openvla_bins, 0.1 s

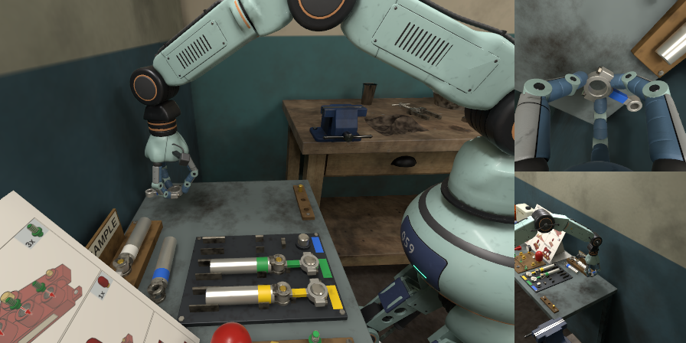R -208 43 665, -1 88 48, -98 8 -16, 29, tips 0 -26 146, 17 11 145, -18 10 145. Base. Camera 432, -1 -88 -48

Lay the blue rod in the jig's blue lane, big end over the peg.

144 129 122 129 130 128 25 128 128 128 129 127 128 128 128 128 128 128 128
